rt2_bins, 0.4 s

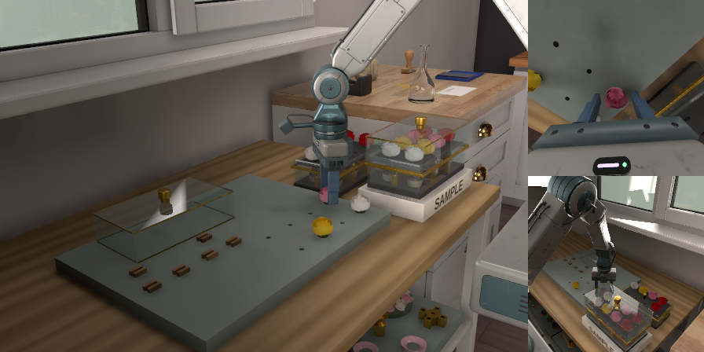R 516 59 48, 0 1 -100, 72 -70 0, 56. Base. Camera -43 949 480, 59 -72 -35, -78 -62 -4

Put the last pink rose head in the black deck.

0 128 128 131 128 129 128 179 128 128 128
